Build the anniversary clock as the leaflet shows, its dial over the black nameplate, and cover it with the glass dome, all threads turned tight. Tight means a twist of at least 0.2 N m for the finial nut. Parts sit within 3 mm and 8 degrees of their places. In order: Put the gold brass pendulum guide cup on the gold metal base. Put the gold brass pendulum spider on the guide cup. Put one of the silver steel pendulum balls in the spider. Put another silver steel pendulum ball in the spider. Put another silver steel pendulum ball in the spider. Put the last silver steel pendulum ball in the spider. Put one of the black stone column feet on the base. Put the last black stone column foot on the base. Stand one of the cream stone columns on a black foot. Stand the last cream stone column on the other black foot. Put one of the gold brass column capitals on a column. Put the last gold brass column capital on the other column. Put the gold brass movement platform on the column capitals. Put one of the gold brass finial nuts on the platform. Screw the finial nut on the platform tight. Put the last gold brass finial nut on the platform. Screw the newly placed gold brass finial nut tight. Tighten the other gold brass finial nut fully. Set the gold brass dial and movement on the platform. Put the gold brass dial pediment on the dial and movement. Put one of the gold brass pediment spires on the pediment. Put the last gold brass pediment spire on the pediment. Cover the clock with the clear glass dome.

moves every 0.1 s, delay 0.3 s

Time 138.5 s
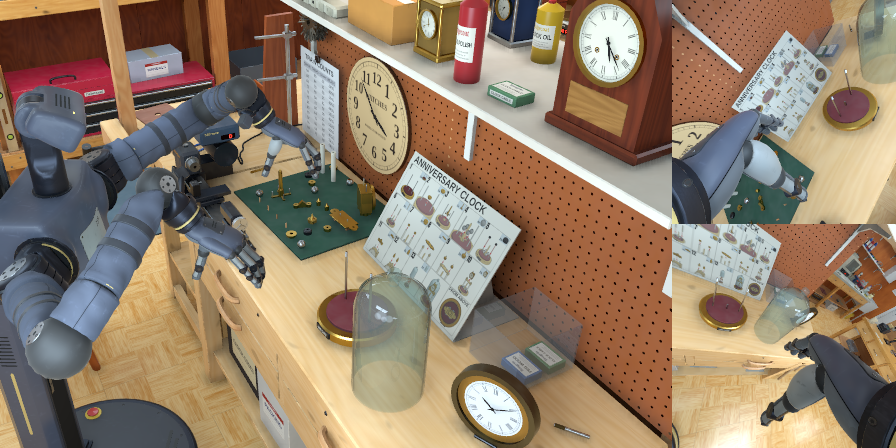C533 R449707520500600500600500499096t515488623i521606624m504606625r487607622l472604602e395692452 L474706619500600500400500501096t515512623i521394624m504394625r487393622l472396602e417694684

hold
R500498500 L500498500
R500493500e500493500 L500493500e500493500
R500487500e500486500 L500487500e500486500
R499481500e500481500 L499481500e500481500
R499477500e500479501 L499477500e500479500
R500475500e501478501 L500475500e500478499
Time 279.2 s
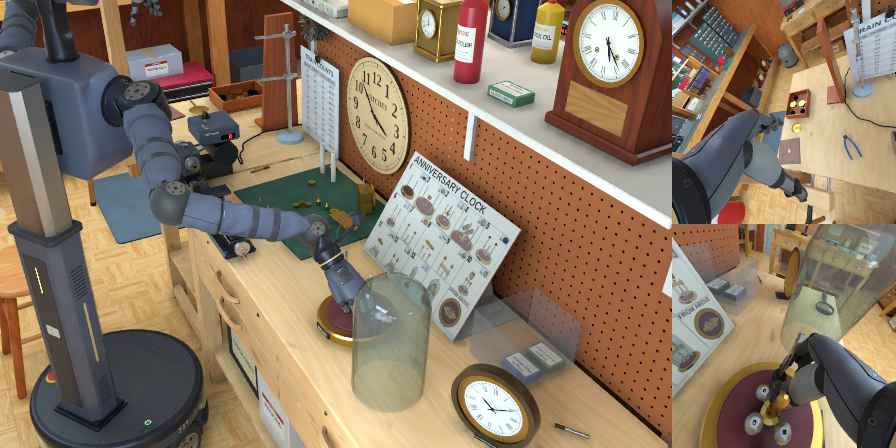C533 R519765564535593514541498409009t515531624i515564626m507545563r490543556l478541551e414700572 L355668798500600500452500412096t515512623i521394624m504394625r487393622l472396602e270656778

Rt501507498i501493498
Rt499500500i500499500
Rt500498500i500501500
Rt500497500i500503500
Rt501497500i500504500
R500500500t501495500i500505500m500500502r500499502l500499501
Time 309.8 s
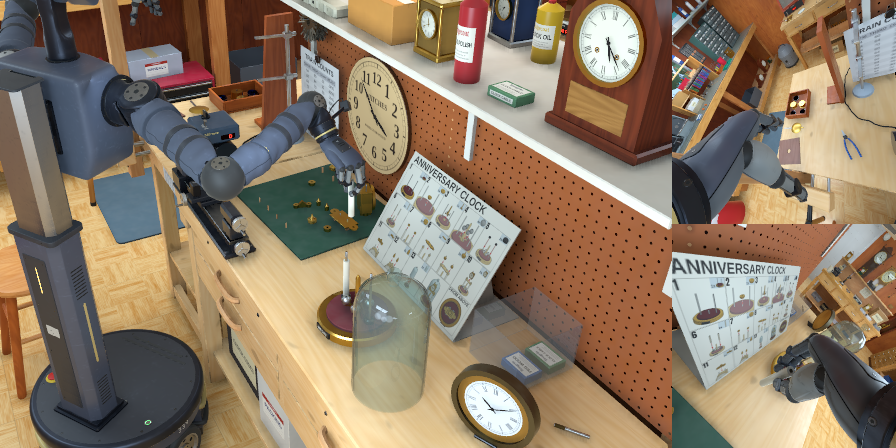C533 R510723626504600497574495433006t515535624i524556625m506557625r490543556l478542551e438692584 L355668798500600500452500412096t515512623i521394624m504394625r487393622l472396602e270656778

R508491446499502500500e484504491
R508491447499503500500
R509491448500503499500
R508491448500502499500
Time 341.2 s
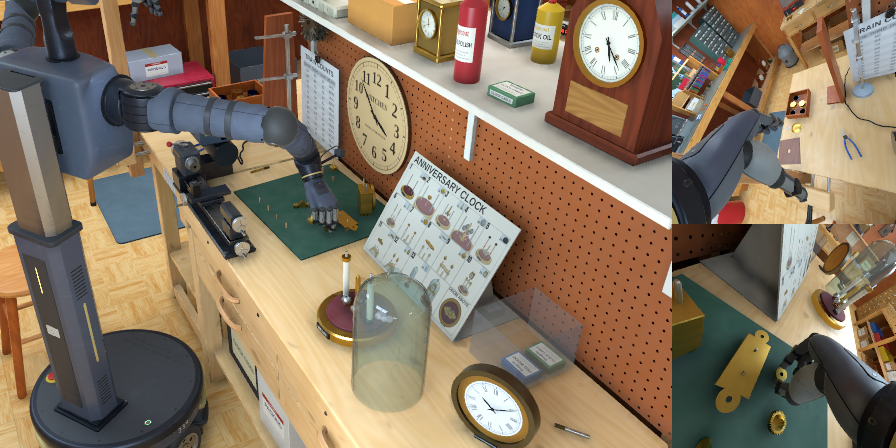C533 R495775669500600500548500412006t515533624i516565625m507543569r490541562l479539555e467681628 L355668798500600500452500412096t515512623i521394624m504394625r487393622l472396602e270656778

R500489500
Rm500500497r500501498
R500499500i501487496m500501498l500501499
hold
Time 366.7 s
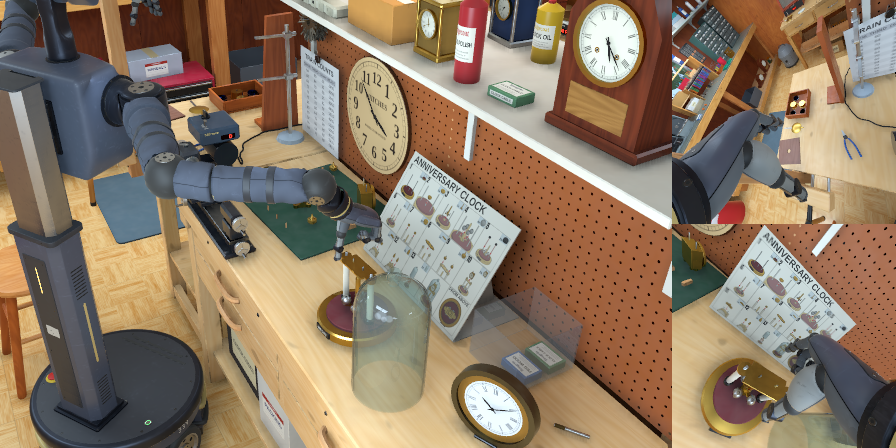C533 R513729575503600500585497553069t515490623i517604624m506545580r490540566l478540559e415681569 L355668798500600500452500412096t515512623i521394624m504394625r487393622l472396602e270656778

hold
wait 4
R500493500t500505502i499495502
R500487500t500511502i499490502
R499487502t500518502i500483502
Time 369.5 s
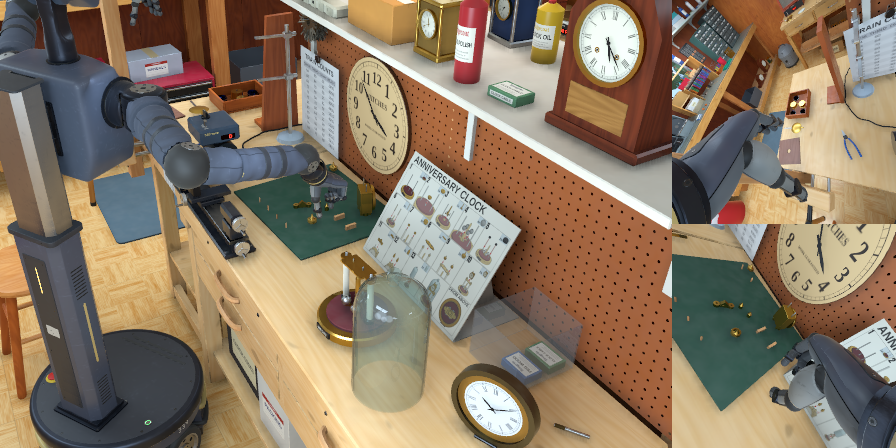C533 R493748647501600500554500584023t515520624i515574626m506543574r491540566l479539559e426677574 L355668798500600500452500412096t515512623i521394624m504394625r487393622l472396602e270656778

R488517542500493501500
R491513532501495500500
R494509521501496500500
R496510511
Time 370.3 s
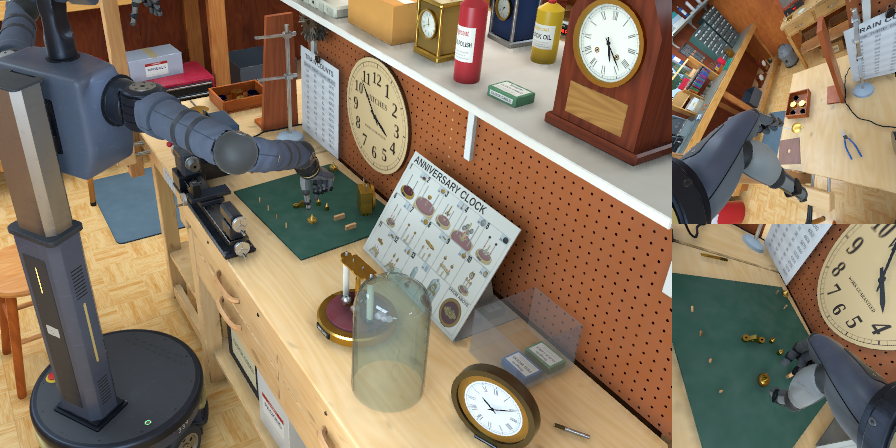C533 R484762679500600500537500593023t515520624i515574626m506543574r490540566l479539559e447679591 L355668798500600500452500412096t515512623i521394624m504394625r487393622l472396602e270656778

hold
hold
hold
hold
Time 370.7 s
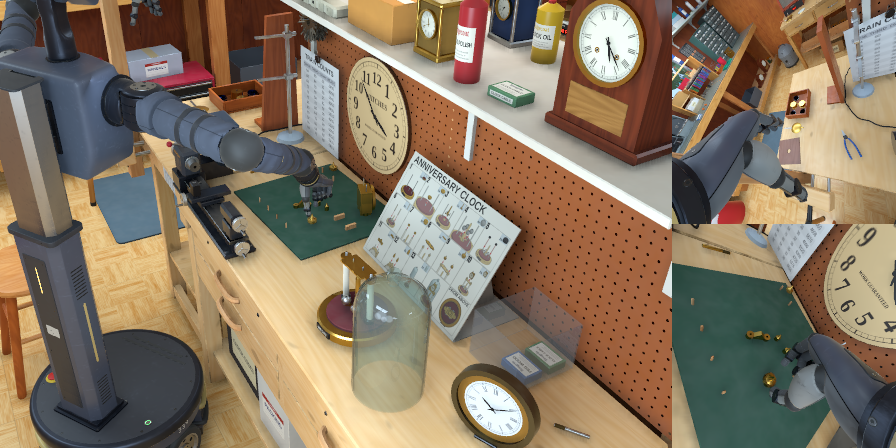C533 R484767680500600500537500593023t515520624i515574626m506543574r490540566l479539559e450679593 L355668798500600500452500412096t515512623i521394624m504394625r487393622l472396602e270656778

R500506500
R500513500
R500516500
R500515500
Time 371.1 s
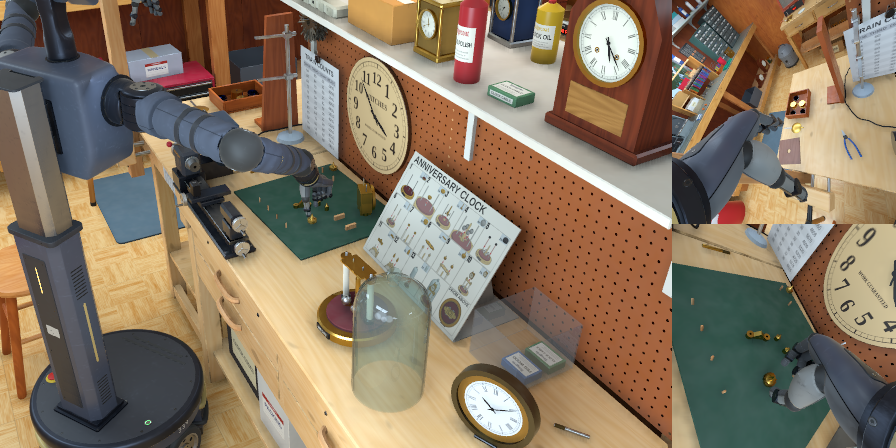C533 R484767679500600500537500593023t515520624i515574626m506543574r490540566l479539559e450679593 L355668798500600500452500412096t515512623i521394624m504394625r487393622l472396602e270656778

R500514500
R500512500
R499507500
hold
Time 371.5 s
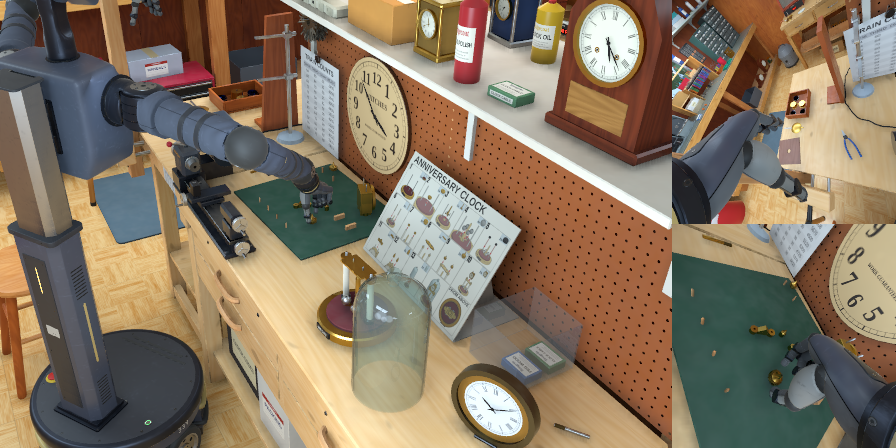C533 R484773679500600500537500593023t515520624i515574626m506543574r490540566l479539559e452679597 L355668798500600500452500412096t515512623i521394624m504394625r487393622l472396602e270656778

hold
Rt500504500i500495500
Rt500505500i500494500
Rt500505500
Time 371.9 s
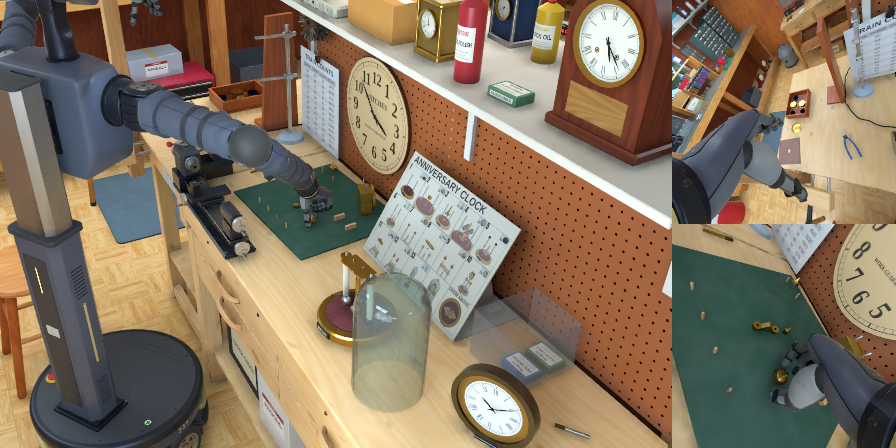C533 R484776680500600500537500593023t515520624i515574626m506543574r490540566l479539559e454679598 L355668798500600500452500412096t515512623i521394624m504394625r487393622l472396602e270656778

Rt500504500i500493500
Rt500504500i500493500
Rt500504500i500493499
Rt500504500i501492499
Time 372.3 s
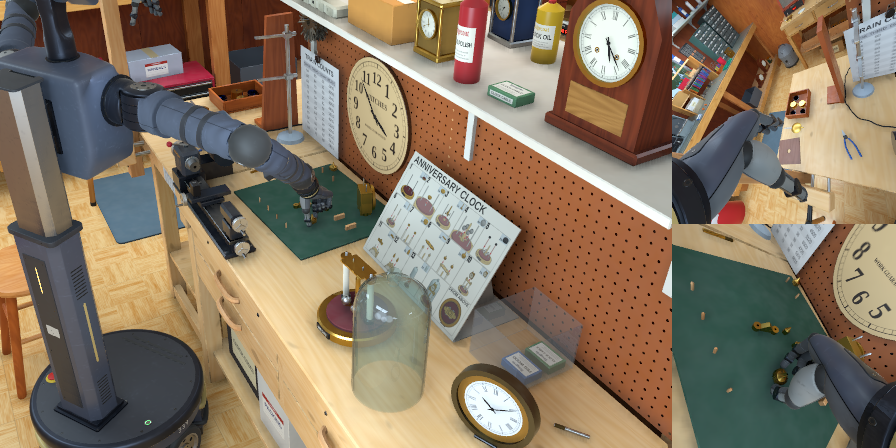C533 R484776680500600500537500593016t515525624i515570626m506543574r490540566l479539559e454679598 L355668798500600500452500412096t515512623i521394624m504394625r487393622l472396602e270656778

Rt499500500i500496499
Rt500506498i501492498m500500499r500500499
Rt501512497i502486496m500500497r500500497l500501498
Rt502517495i503483495l501500497
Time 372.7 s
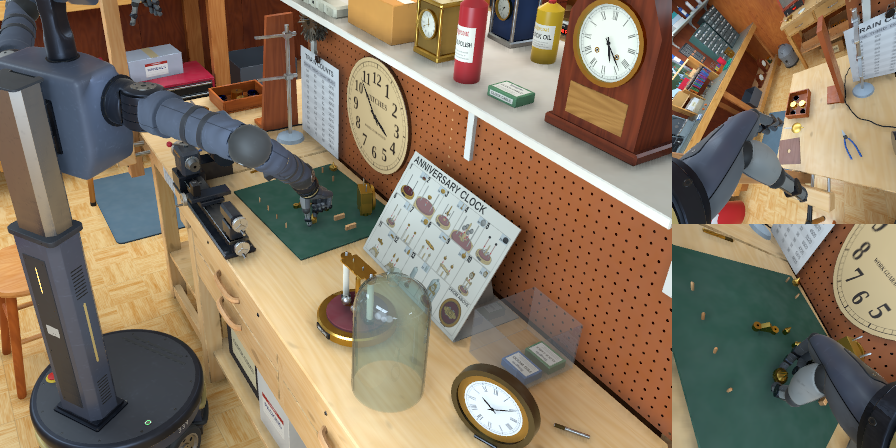C533 R484776680500600500537500593011t515528625i515565626m506543574r490540566l479539559e454679598 L355668798500600500452500412096t515512623i521394624m504394625r487393622l472396602e270656778

R500498500m500500497r500500497l501500497
R500495500m500500497r500500497l501501498
R500490500m500500497l501500498
R500486500m500500497r500500497l500500498e493501491
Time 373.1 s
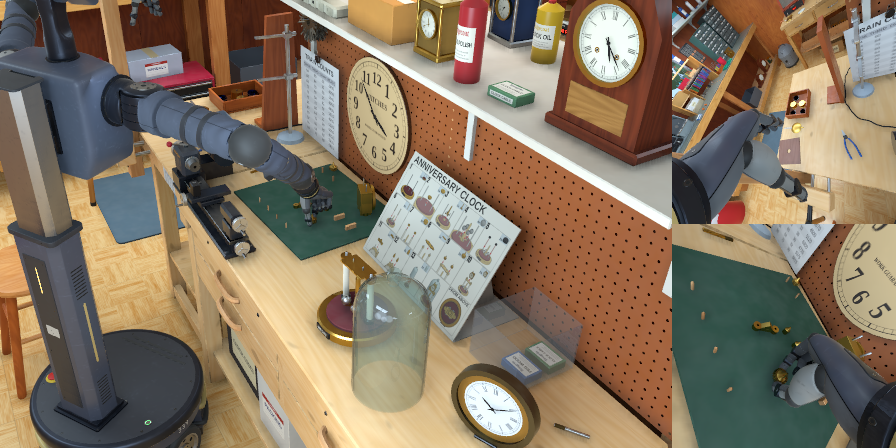C533 R484776679500600500537500593009t515529624i516563626m506543571r490540563l479539557e453679598 L355668798500600500452500412096t515512623i521394624m504394625r487393622l472396602e270656778

R500485501m500500497l500500498e493502491
R500486501m500500497r500501497l500500498
R500491500
R500497500m500500497r500501498l500501498
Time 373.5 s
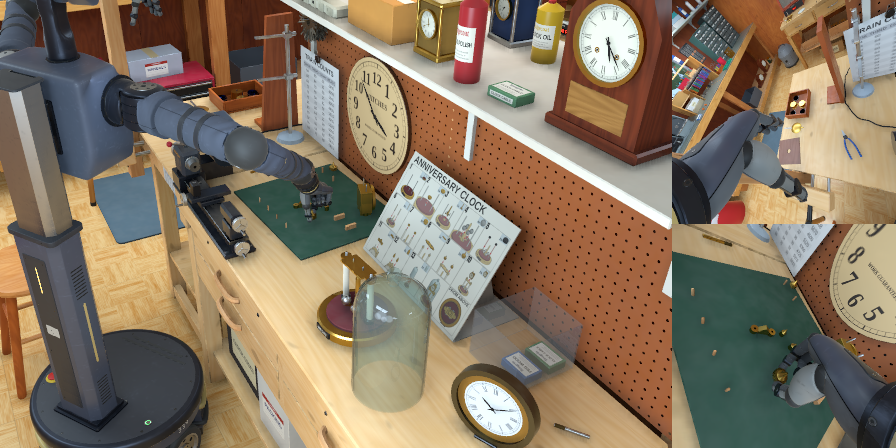C533 R484771679500600500537500593009t515529624i516563626m506543567r490540560l479539554e451679595 L355668798500600500452500412096t515512623i521394624m504394625r487393622l472396602e270656778

hold
hold
R500494500t503516496m500501499r500501499l500501499
R500488500
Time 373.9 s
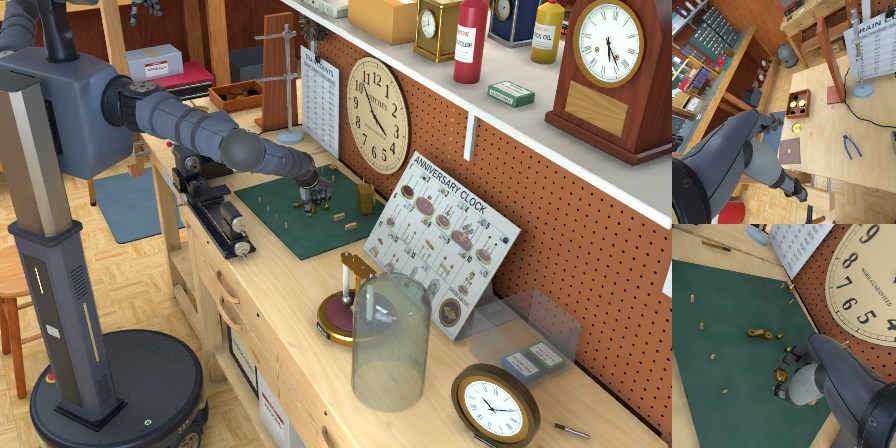C533 R484769679500600500537500593009t515529624i516563626m506544564r490541558l479540552e450679594 L355668798500600500452500412096t515512623i521394624m504394625r487393622l472396602e270656778

R500484498
R501484495500499500500m500501500r500501499l500501500
R502488489
R504490483500499500500
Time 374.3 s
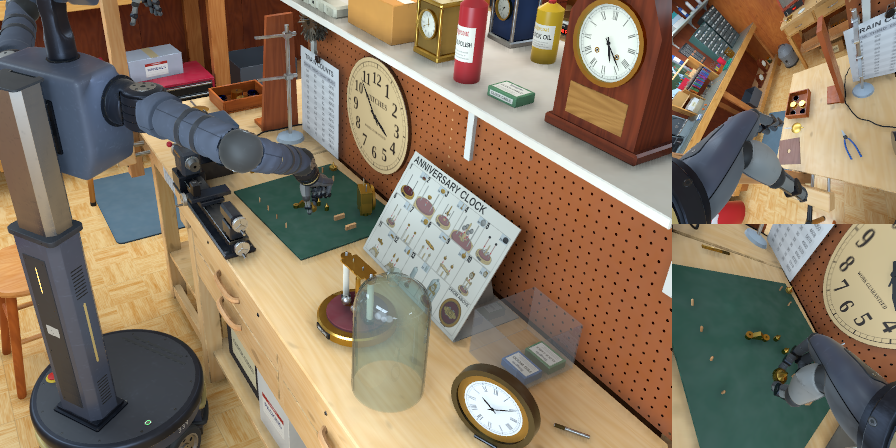C533 R484766679500600500537500593009t516529624i516563626m506544563r490541557l478541551e449679593 L355668798500600500452500412096t515512623i521394624m504394625r487393622l472396602e270656778

R507488472500498500500
R510484461500497500500e473505476
R511482455501497500500
R510481453500497501500
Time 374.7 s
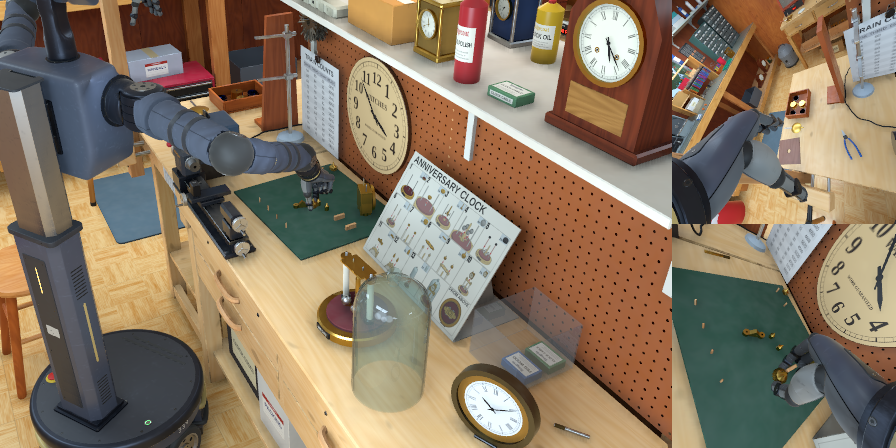C533 R486760673500600500535500594010t516529624i516563626m506545563r490542556l478542551e445678588 L355668798500600500452500412096t515512623i521394624m504394625r487393622l472396602e270656778

R511481452500496500500
R512482452500496500500
R512482452500496500500
R511482452500496500500
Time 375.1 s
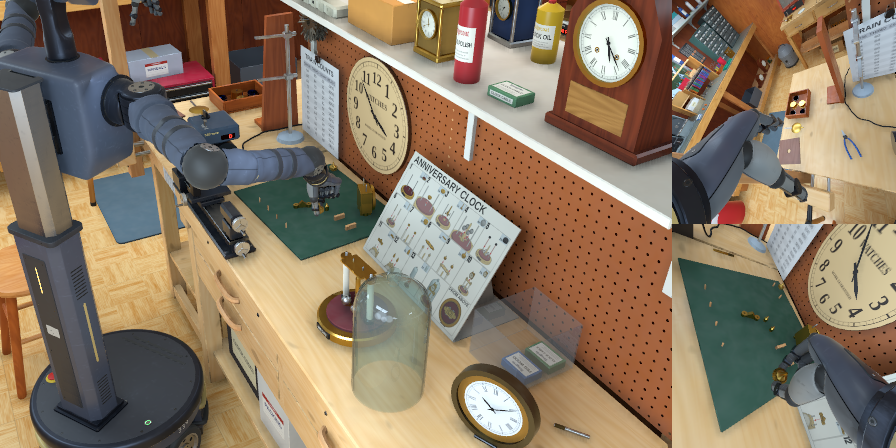C533 R490752653500600500531500595010t516529624i516563626m506545563r490542556l478542551e432680578 L355668797500600500452500412096t515512623i521394624m504394625r487393622l472396602e270656778

R511482452500497500500
R512483452499497501500
R512483452499497501500
R512483452500496500500
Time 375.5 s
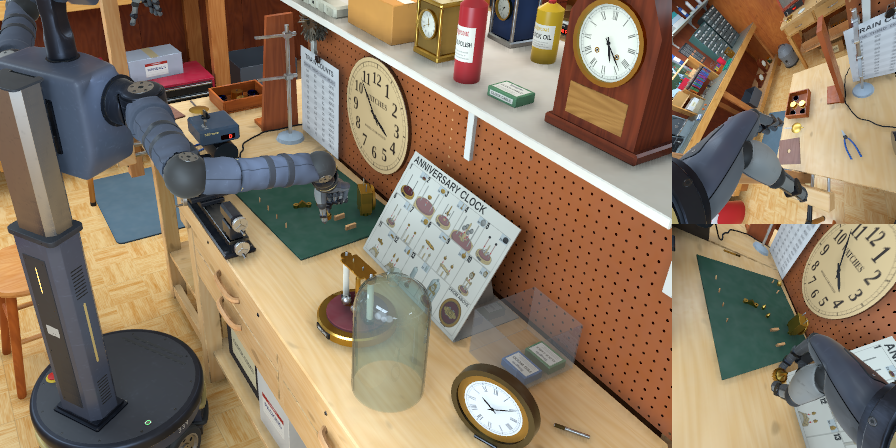C533 R495744632501600501525498597010t516529624i516563626m506545563r490542556l478542551e423683573 L355668798500600500452500412096t515512623i521394624m504394625r487393622l472396602e270656778

R512483452500496500500
R512483452499497500500
R512485454499497500500
R511486457499497500500
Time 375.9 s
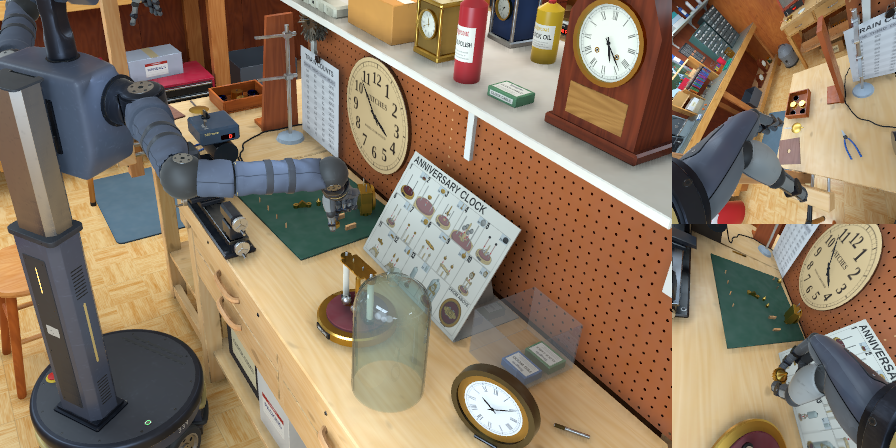C533 R501736610500600502520498598010t516529624i516563626m506545563r490542556l478542551e422683572 L355668798500600500452500412096t515512623i521394624m504394625r487393622l472396602e270656778

R508489467499497501500
R506494478
R504502487499499500500
R502509493
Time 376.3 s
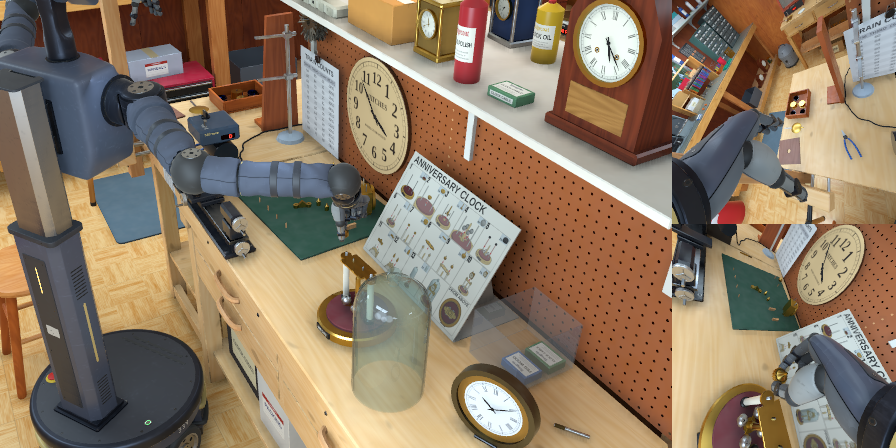C533 R505729591501600502515498599010t516529624i516563626m506545563r490542556l478542551e427682575 L355668798500600500452500412096t515512623i521394624m504394625r487393622l472396602e270656778

R501513497
R500513499t503516495i501484495r499501500
R500508500
hold
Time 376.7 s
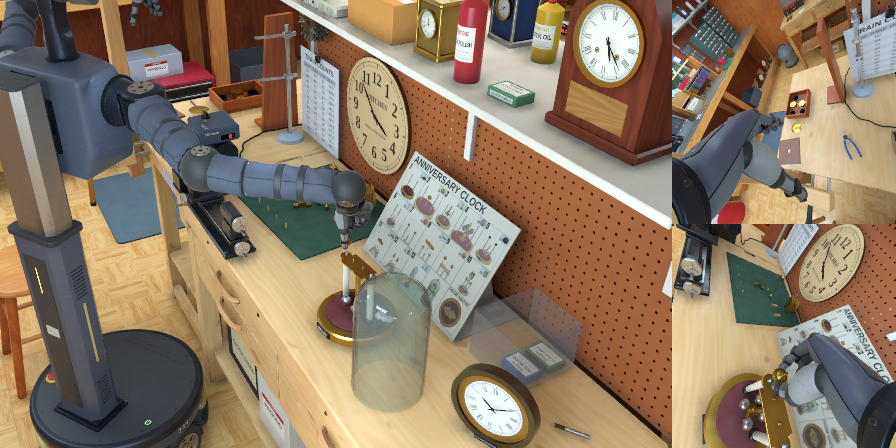C533 R507731585500600502514498599010t516529624i516563626m506545563r490542556l478542551e431681577 L355668798500600500452500412096t515512623i521394624m504394625r487393622l472396602e270656778

hold
hold
R500500500
R500502500
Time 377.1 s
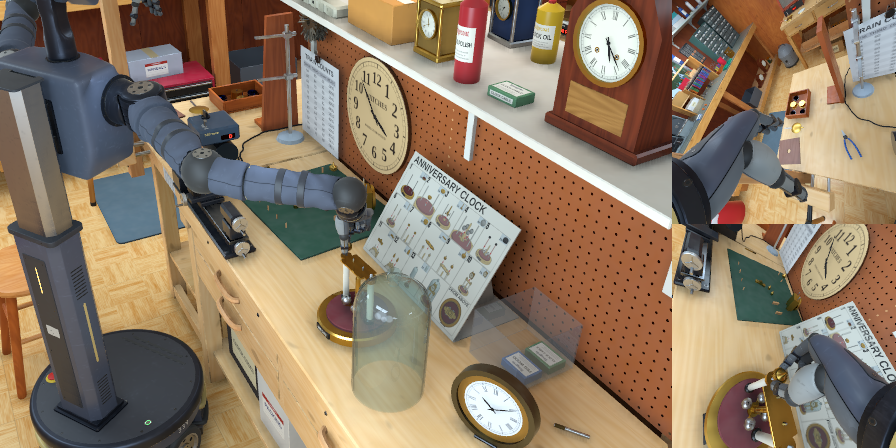C533 R507734585500600501514499599010t518530624i515564626m506545563r490543556l478542551e431683577 L355668798500600500452500412096t515512623i521394624m504394625r487393622l472396602e270656778

R501503501
R500503501t500515495
R500502500
R500502500
R500502500
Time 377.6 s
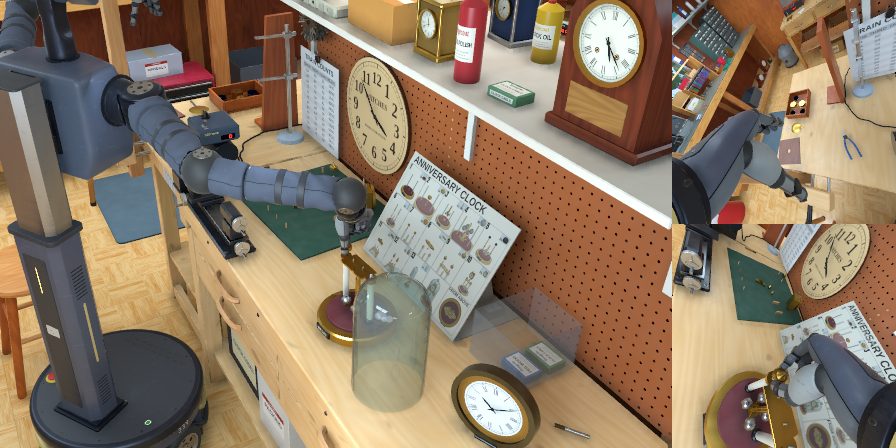C533 R507735585500600501514499599010t518530624i515564626m506545563r489543556l478542551e432683578 L355668798500600500452500412096t515512623i521394624m504394625r487393622l472396602e270656778

R500503500
hold
hold
hold
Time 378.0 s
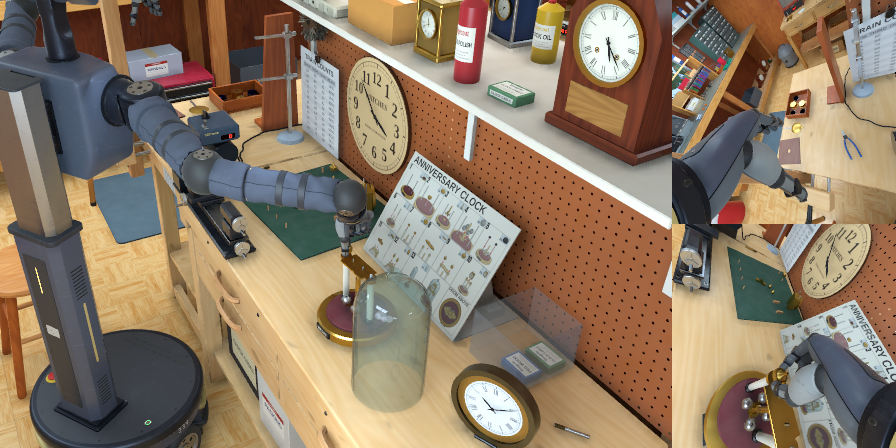C533 R507736585500600501514499599010t517530624i515563626m506545563r489543556l478542551e432684578 L355668798500600500452500412096t515512623i521394624m504394625r487393622l472396602e270656778

R499501501499506500500t500515496i502485495
R499503501499514500500
R499503500499525500500t500514496i502487496
R499502500499535500500t502514496
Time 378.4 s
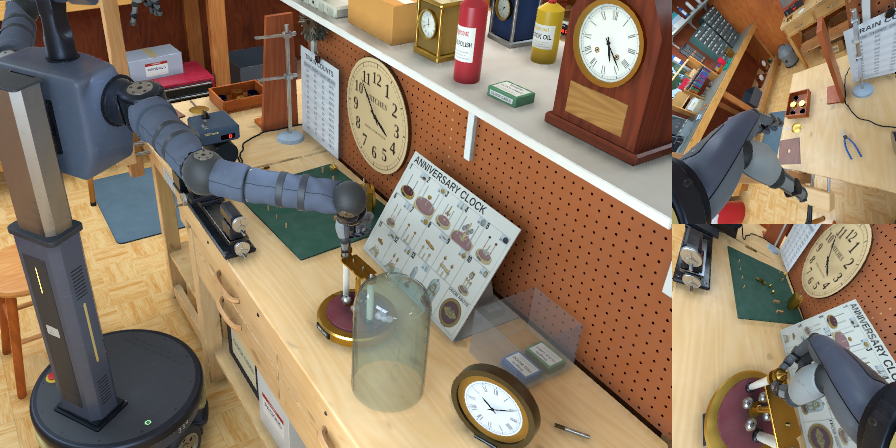C533 R507737585500600501514499599010t517529624i515563626m506545563r489543556l478542551e432684578 L355668798500600500452500412096t515512623i521394624m504394625r487393622l472396602e270656778

R500502499500540500500
R500502499501542500500t504514496i502488496
R500502499500542500500
R500502500500541499500e480462494
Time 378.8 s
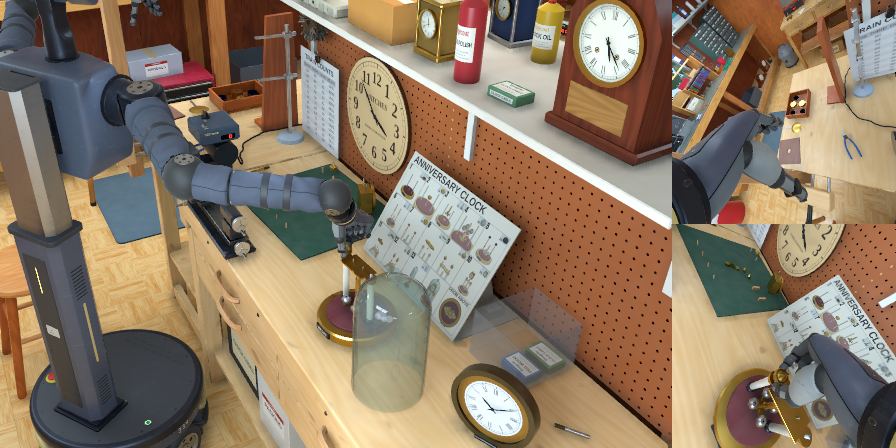C533 R507737586500600499548501588010t514529624i515562625m506545563r489543556l478542551e421684572 L354668798500600500452500412096t515512623i521394624m504394625r487393622l472396602e270656778

R500501500500536499500
R500501500500531500500
R500502500500526500500
R500501500500515499500
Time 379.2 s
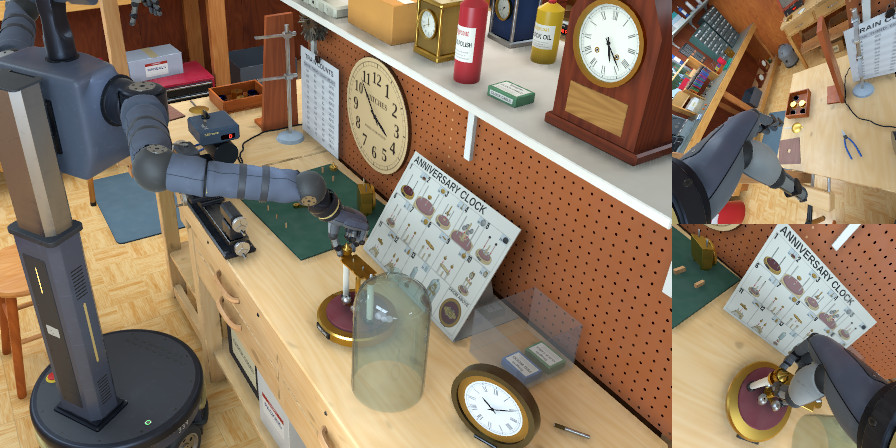C533 R507737585500600500590500543010t515529624i515563625m506545563r489543556l478542551e409673567 L354668798500600500452500412096t515512623i521394624m504394625r487393622l472396602e270656778

R500501500500505500500
hold
hold
Rt502509498i501492498
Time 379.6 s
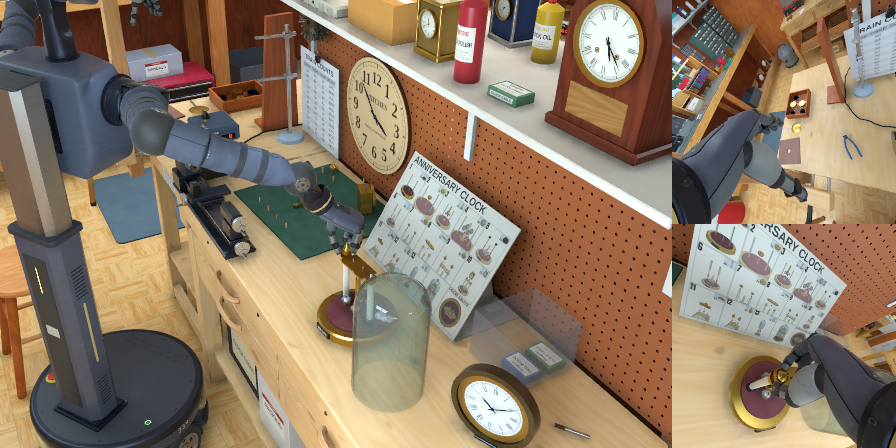C533 R507737585500600500600500508010t515529624i515563625m506545563r489543556l478542551e411657570 L355668798500600500452500412096t515512623i521394624m504394625r487393622l472396602e270656778

Rt500503499i500498499
Rt500499500i500501500
Rt500498500i500502500
Rt500497500i500503500
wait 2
